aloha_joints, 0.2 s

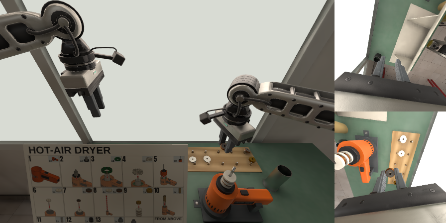R joints 86 35 -89 102 -96 92 -51, 442 -130 996, 3 -6 -100, 89 46 0, 24. L joints 109 59 -91 109 -76 101 -24, 401 260 1131, 0 0 -100, -97 -24 0, 28. Torso joints 471. Base. Head 9 37. Camera 126 14 1358, 79 13 -61, 16 -99 0
[1.896, 1.035, -1.582, 1.911, -1.321, 1.768, -0.424, 0.26, 1.499, 0.606, -1.547, 1.777, -1.682, 1.608, -0.882, 0.21, 0.471, 0.000, 0.000, 0.000, 0.163, 0.651]

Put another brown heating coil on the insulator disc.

[1.896, 1.035, -1.582, 1.911, -1.322, 1.768, -0.424, 0.26, 1.548, 0.663, -1.472, 1.912, -1.560, 1.664, -0.803, 0.18, 0.471, 0.000, 0.000, 0.000, 0.163, 0.650]
